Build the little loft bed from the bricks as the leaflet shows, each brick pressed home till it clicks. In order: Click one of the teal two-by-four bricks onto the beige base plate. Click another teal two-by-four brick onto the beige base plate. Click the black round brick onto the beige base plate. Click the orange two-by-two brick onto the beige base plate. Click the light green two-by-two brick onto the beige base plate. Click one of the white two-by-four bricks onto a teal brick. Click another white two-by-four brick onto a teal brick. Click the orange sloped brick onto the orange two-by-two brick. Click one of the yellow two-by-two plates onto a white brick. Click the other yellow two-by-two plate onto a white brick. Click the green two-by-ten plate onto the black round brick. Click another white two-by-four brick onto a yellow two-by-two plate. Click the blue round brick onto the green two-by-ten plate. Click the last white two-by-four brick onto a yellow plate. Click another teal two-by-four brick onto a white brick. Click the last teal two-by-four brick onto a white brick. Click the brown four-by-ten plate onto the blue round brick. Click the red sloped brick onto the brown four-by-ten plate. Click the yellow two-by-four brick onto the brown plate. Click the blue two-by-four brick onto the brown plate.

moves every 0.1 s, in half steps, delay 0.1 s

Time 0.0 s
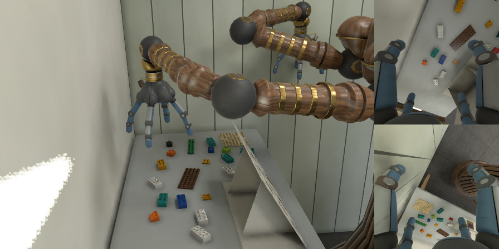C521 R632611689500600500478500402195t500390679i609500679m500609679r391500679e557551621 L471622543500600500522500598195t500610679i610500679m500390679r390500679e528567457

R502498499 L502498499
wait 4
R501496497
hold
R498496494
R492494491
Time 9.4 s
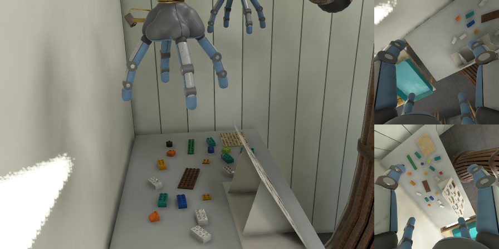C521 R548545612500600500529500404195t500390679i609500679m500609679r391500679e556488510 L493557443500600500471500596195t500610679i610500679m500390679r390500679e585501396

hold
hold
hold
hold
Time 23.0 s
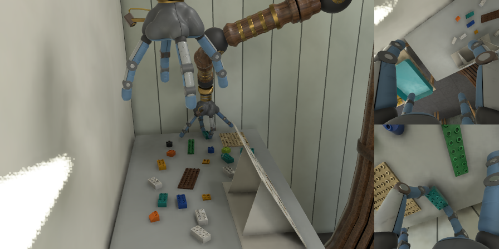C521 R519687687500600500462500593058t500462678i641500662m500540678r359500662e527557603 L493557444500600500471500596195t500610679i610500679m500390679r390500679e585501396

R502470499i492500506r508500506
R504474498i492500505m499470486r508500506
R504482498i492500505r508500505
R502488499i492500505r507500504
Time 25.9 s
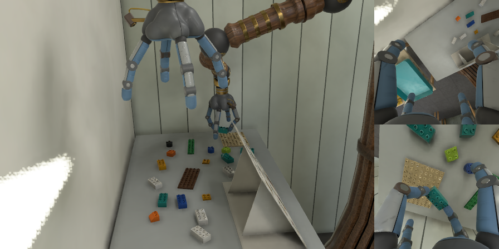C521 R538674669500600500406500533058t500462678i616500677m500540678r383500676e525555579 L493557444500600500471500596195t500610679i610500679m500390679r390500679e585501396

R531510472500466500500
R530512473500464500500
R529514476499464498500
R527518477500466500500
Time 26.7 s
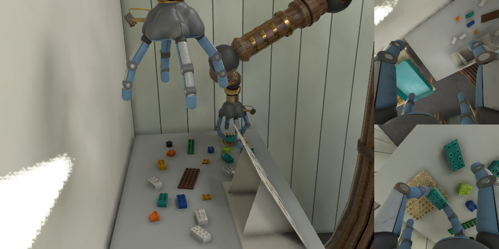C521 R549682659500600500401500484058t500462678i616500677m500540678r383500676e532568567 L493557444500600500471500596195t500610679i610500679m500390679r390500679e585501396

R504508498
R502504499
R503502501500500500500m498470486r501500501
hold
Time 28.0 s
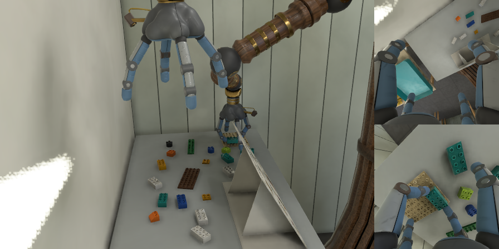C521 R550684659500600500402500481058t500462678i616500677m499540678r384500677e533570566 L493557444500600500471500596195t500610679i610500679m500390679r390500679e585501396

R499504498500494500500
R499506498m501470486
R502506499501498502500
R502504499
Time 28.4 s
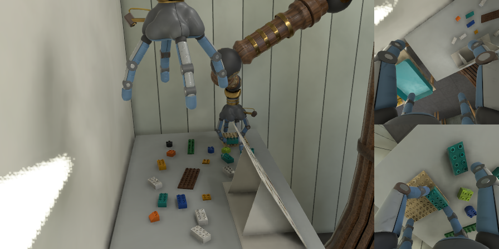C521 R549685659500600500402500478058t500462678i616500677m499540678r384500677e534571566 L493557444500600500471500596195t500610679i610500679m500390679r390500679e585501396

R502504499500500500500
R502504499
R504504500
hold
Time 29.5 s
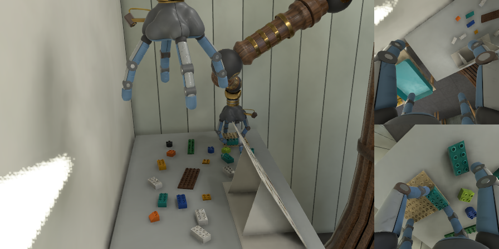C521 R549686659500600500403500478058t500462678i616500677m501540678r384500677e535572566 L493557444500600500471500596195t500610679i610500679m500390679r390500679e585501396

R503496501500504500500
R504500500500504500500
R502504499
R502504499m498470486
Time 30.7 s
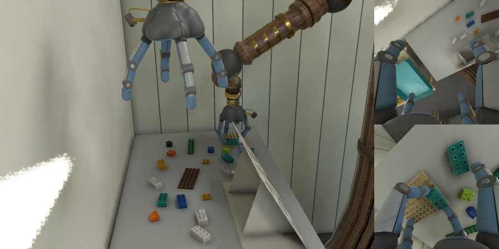C521 R549686659500600500402500480058t500463678i616500677m500540678r384500677e534572566 L493557444500600500471500596195t500610679i610500679m500390679r390500679e585501396

R502518499
R502524499
R502528499m500470487
R503528501
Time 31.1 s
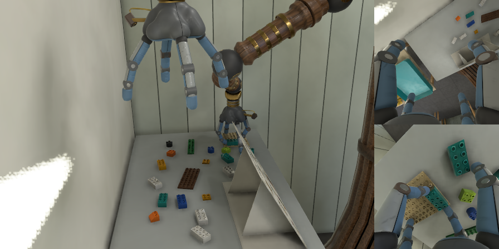C521 R549687659500600501402500480058t500463678i616500677m500540678r384500677e535572566 L493557443500600500471500596195t500610679i610500679m500390679r390500679e585501396

hold
hold
hold
R502512499t500515494m500477491
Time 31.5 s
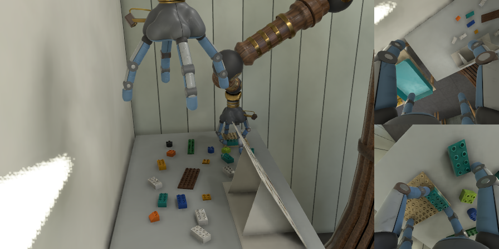C521 R550688659500600501402501480057t500463677i616500677m500540677r384500677e535573567 L494557443500600500471500596195t500610679i610500679m500390679r390500679e585501396

R502502499t500505498m500492498
R502500499t500500499m501500500
R502498499t500499500m500501500
R502492499t500499500m500501500
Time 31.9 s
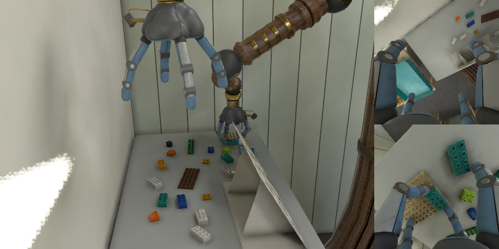C521 R549687659500600500402500480061t500461678i616500677m500542678r384500677e534572566 L493557444500600500471500596195t500610679i610500679m500390679r390500679e585502396

R502484499t500499500m500502500
R502472499t500493500i505500497m500505500r494500497
R502466499t500491500i516500491m500506500r483500491
R501472497t500493501i520500488m500504501r483500490e497490488
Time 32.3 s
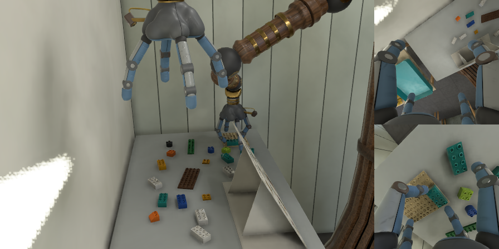C521 R550683659500600500402500480070t500456678i619500675m500546678r381500676e534570566 L493556444500600500471500596195t500610679i610500679m500390679r390500679e585501396

R500480496i519500488r484500489
R499484487i515500490r487500490
R495482474r488500491
R487482447500498500500i505500496r492500494
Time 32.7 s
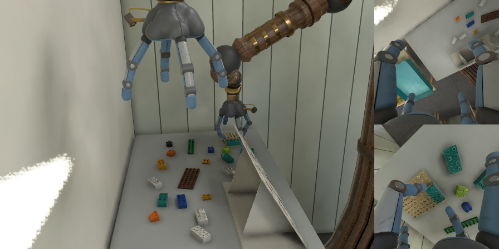C521 R549679656500600500402500480078t500451679i642500661m500549679r360500663e533568563 L493556444500600500471500596195t500610679i610500679m500390679r390500679e585501396

R479484421i502500498r496500497
R475488406500498500500
R476492403500496500500i501500499e523466410
R475498402e528470412
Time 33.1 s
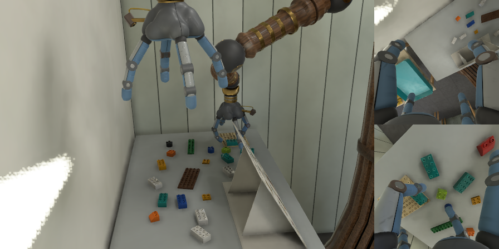C521 R544676639500600501402500478078t500451679i645500658m500548679r355500658e534561549 L493557444500600500471500596195t500610679i610500679m500390679r390500679e585501396

R475504408e527470424
R482508431r499500499
R491510460498498501500
R496510482
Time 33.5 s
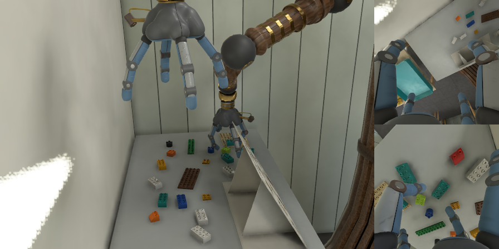C521 R539677622500600501403500477077t500451679i646500658m500548679r355500659e540555532 L493557443500600500471500596195t500610679i610500679m500390679r390500679e585501396

R497508495
R500506500
R502504499r498500498
R502502499
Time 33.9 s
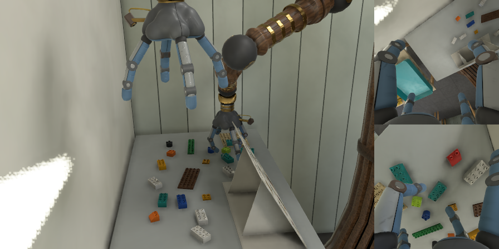C521 R539678620500600500403500476077t500451679i646500658m500548679r355500659e541555531 L493557444500600500471500596195t500610679i610500679m500390679r390500679e585501396

hold
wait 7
R501502502
hold
hold
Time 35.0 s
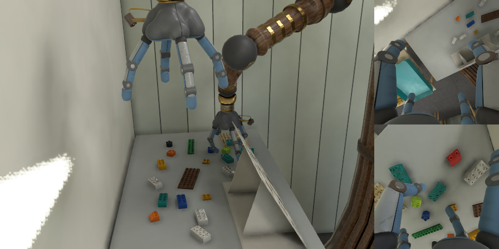C521 R538679620500600500403500476077t500451679i646500658m500548679r356500659e541555531 L493557443500600500471500596195t500610679i610500679m500390679r390500679e585501396

hold
R503502501t500506500m500494500r498500498
R503506501t500511500m500489500
R501508502t500512500m500488500
R501508502t500503499i499500501m500495498r498500498
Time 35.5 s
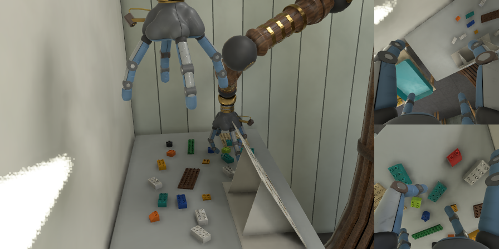C521 R538680620500600500403500476067t500457679i646500658m500543679r357500660e541556531 L493557443500600500471500596195t500610679i610500679m500390679r390500679e585501396

R503516501t500510496i495500504m500485494r501500500
R502526499t500501500i501500500m500498500r497500497
R501528502t500508498i498500502m500490497r498500498
R501524502t500512495i493500505m500483493r500500499
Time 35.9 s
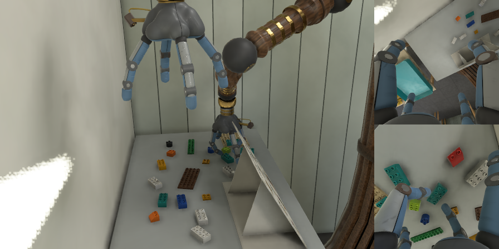C521 R538684620500600500403500476044t500467677i643500660m500531676r360500663e541558532 L493557443500600500471500596195t500610679i610500679m500390679r390500679e585501396

R503518501500498500500t500499501i501500499m500502501r495500495
R503512501t500493504i504500496m500510505r493500494
R503504501500500500500
Rr493500493
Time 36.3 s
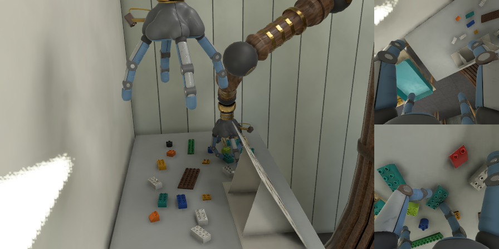C521 R538688620500600500403500475041t500469677i643500660m500529676r360500663e542561533 L493557443500600500471500596195t500610679i610500679m500390679r390500679e585501396

Rr497500497
Rr498500498
Rr497500498
Rr496500496
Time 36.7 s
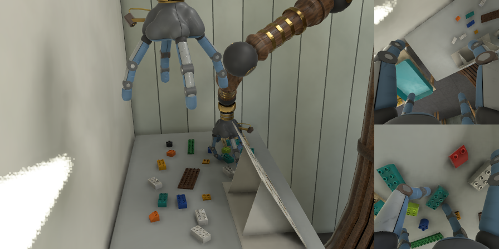C521 R538688620500600500403500476049t500466679i646500657m500534679r357500660e542561533 L493557443500600500471500596195t500610679i610500679m500390679r390500679e585501396

Rt500504500m500497500r498500498
R501500502t500506500m500495500
R501502502t500506500m500495500
Rt500506500m500495500
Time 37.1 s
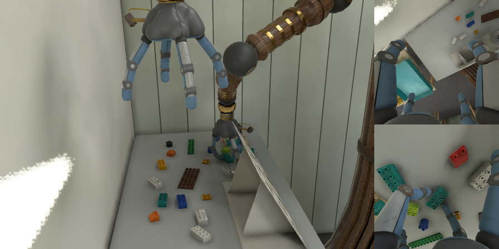C521 R538688620500600500403500476044t500469679i646500657m500532679r354500657e542561533 L493557443500600500471500596195t500610679i610500679m500390679r390500679e585501396

R502500499t500506500m500495500
Rt500506500m500495500
Rt500506500m500495500
Rt500501499m500499499
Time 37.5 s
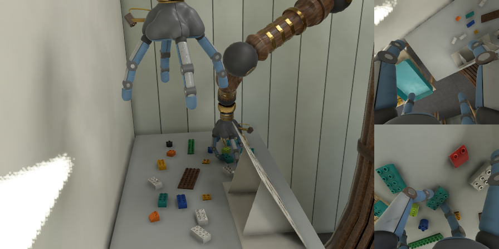C521 R538688620500600500403500476031t500476679i646500657m500527679r354500657e542561533 L493557443500600500471500596195t500610679i610500679m500390679r390500679e585501396

Rt500508495i498500502m500488494r503500503
Rt500516491i495500504m500477487r507500506
R503498501t500521488i492500506m500470482r507500506
R503492501i492500506r508500506
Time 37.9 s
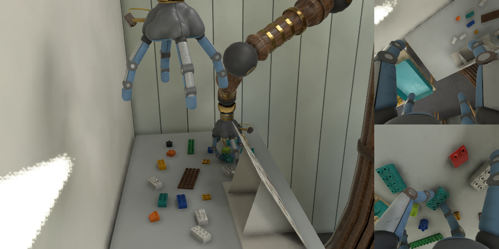C521 R538688620500600500403500476027t500479678i644500659m500525678r356500660e542561533 L493557443500600500471500596195t500610679i610500679m500390679r390500679e585501396

R501484502i492500506r508500506
R501470502i492500505r508500506e500486491
R503460501i492500505r508500505
R501466502i492500505r508500505
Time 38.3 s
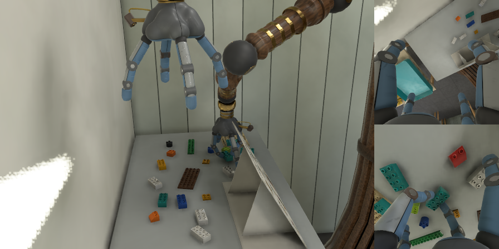C521 R538685620500600500403500476026t500479678i634500666m499525678r366500667e542559532 L493557443500600500471500596195t500610679i610500679m500390679r390500679e585501396

R503478505500496500500r508500505
R504482518500490500500i494500504r508500505
R506480532500482500500i494500504
R509480549500474500500i494500504m501470482
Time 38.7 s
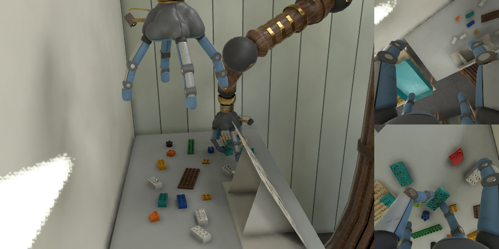C521 R538679621500600500404500472026t500479678i626500671m499525678r376500674e541557532 L493557443500600500471500596195t500610679i610500679m500390679r390500679e585501396

R510482559500468500500i493500504r501500500
R509484567500464500500
R509486568500464500500i495500502r501500500
R511488572500466500500r503500501e500546548
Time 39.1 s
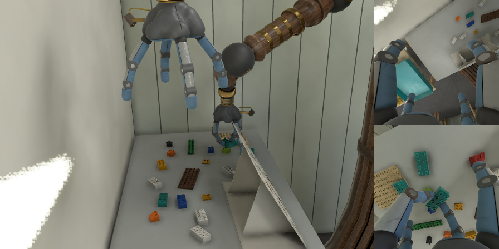C521 R540675634500600500413500450025t500479678i618500676m500524678r380500675e540563539 L493557443500600500471500596195t500610679i610500679m500390679r390500679e585501395

R512492574500466500500
R512494574501464502500r503500501
R511494576501464502500
R512498578500464500500
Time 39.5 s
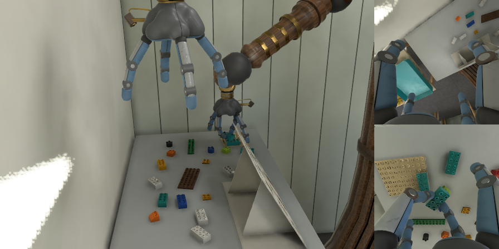C521 R542673650500600500430500429025t500479678i615500677m500524678r383500676e540573551 L493557444500600500471500596195t500610679i610500679m500390679r390500679e585501395

R514500577500466500500
R513502576501466502500e509542562
R511504572501466502500e512540560
R512506569501466502500e515536561
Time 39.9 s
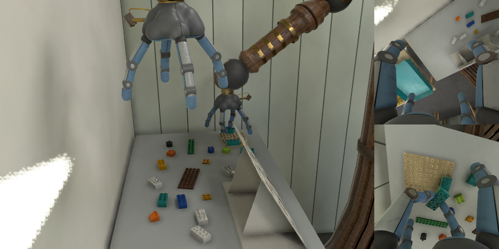C521 R544673667501600500452500412025t500479678i615500677m500524678r384500677e541582566 L493557444500600500471500596195t500610679i610500679m500390679r390500679e585501396

R509506568501464502500
R510510566501464502500
R510514561501466502500
R509516549501472502500
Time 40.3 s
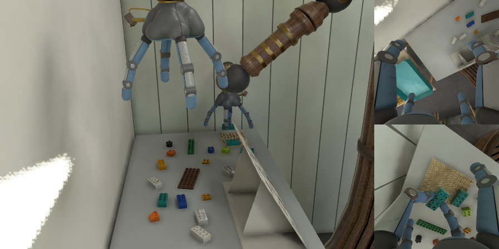C521 R546675682501600499478499402025t500479678i615500677m500524678r384500677e544589580 L493557444500600500471500596195t500610679i610500679m500390679r390500679e585501396

R507514534503480501500
R504510518503490501500
R503508505503496501500
R503512501
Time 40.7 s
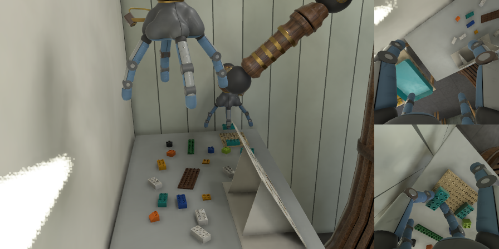C521 R547679690501600499494499400025t500479678i615500677m500524678r384500677e546592589 L493556444500600500471500596195t500610679i610500679m500390679r390500679e585501396

R502516499501500502500
R502516499
R502512499m502470482
R504506498
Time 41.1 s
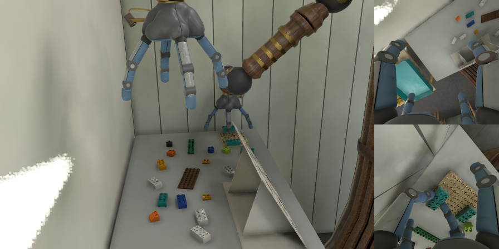C521 R547682691500600500495500400025t500479678i615500677m500524678r384500677e547593589 L493557444500600500471500596195t500610679i610500679m500390679r390500679e585501396

R504502498
hold
R502498499
hold
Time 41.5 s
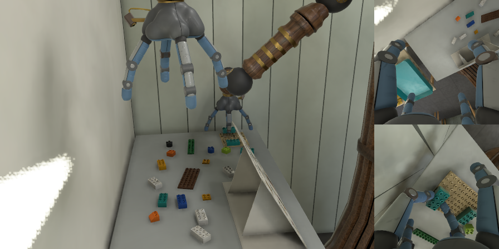C521 R547684691500600500494500400025t500479678i615500677m501524678r384500677e548594589 L493557444500600500471500596195t500610679i610500679m500390679r390500679e585501396

hold
hold
hold
R501496497
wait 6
R503500501
R503504501500502500500
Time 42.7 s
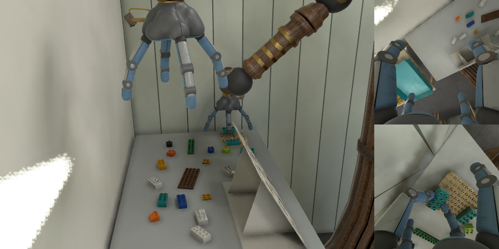C521 R547684691500600500494500400025t500479678i615500677m501524678r384500677e548594589 L493557444500600500471500596195t500610679i610500679m500390679r390500679e585501396

R502508499
R502510499
R502508499
R502506499
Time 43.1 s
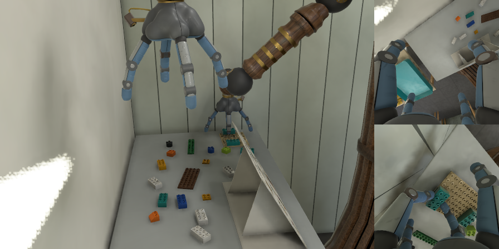C521 R547686691500600500494500400025t500479678i615500677m501524678r384500677e548594589 L493557444500600500471500596195t500610679i610500679m500390679r390500679e585501396

hold
R502502499e505506497
hold
hold
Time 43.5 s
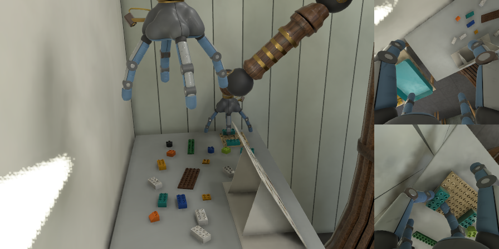C521 R547686691500600500494500400025t500479678i615500677m500524678r384500677e549595590 L493557444500600500471500596195t500610679i610500679m500390679r390500679e585501396

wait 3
R502508499
R502514499
R504520498
R504526498
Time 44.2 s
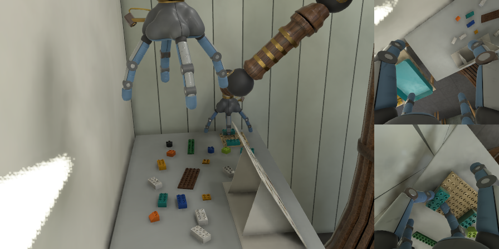C521 R547687691500600500494500400025t500480678i615500677m501524678r384500677e549595590 L493557443500600500471500596195t500610679i610500679m500390679r390500679e585501396

R502528499m499471483
R502528499
R502530499
hold
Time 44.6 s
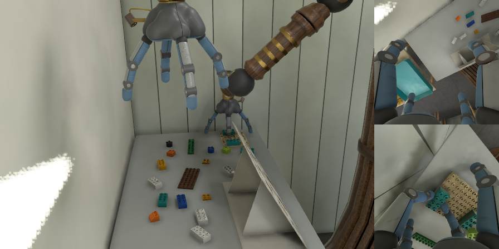C521 R547688691500600500494500400025t500479678i615500677m501524677r384500677e549595590 L494557443500600500471500596195t500610679i610500679m500390679r390500679e585501396

hold
R503514501t500515492m500479490
R503502501t500505497m500492497
R502500499t500499500m500499500
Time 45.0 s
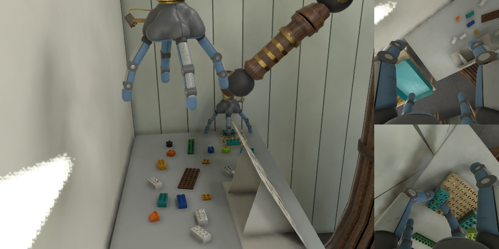C521 R547688691500600500494500400025t500479678i615500677m501524677r384500677e549595590 L493557443500600500471500596195t500610679i610500679m500390679r390500679e585502396

R502498499m500501500
R503492501t500499500m500501500
R503484501t500498499m500502499
R502472499t500493499i506500497m500505499r495500497
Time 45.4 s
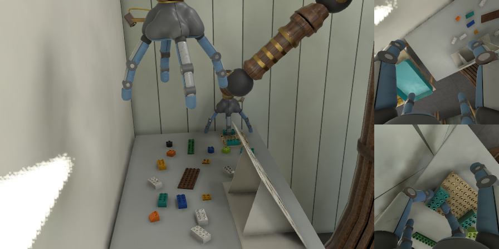C521 R547687691500600500494500400030t500476679i615500677m501526677r384500677e549595590 L493557444500600500471500596195t500610679i610500679m500390679r390500679e585501396

R501466497t500491500i518500490m499508501r484500491
R498472496i520500489m499506502r479500488
R497480497500502500500t500497501i520500488r483500489
R483482492500508500500i514500490r487500491
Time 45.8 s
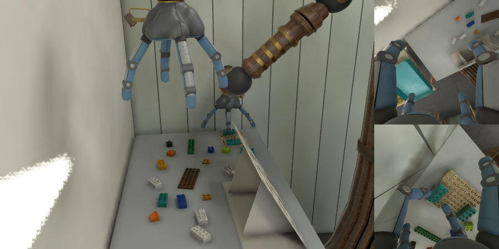C521 R546681691500600500493500400046t500467678i633500668m500533678r366500667e547593589 L493556444500600500471500596195t500610679i610500679m500390679r390500679e585501396

R466480487500514500500i509500493r491500493e485484487
R439478477500522500500i505500495r493500495e477474480
R415480469500530500500e469460477
R403482465500532500500i502500498e468456477
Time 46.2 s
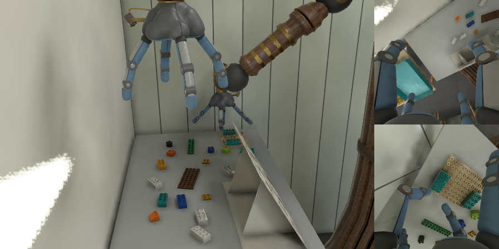C521 R536677687500600500480500402047t500467679i644500660m500533678r354500658e543589586 L493556444500600500471500596195t500610679i610500679m500390679r390500679e585501396

R405486466500532500500r499500499e471458480
R405488466500532500500e475462483
R405488465500532500500e477464488
R405492466501532502500
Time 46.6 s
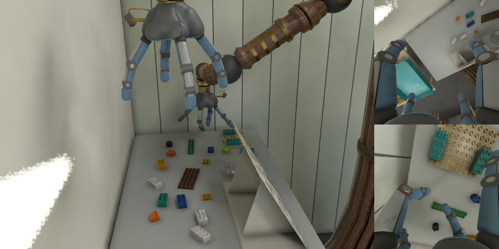C521 R514675680501600500456500410047t500467679i644500659m500533678r356500659e537580582 L493557444500600500471500596195t500610679i610500679m500390679r390500679e585501396

R403496465501532502500
R405500465501532502500
R405502466501532502500
R405504466500532500500
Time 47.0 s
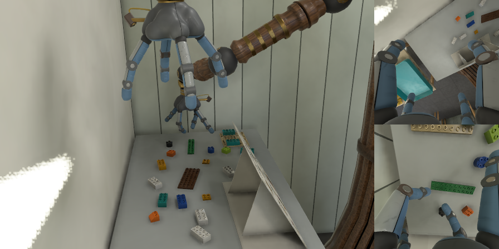C521 R492674672500600500435501424047t500467679i644500659m500533678r356500659e533572581 L493557444500600500471500596195t500610679i610500679m500390679r390500679e585501396

R408508467500532500500
R426510472499526503500
R446514479499520503500
R473512488501512502500
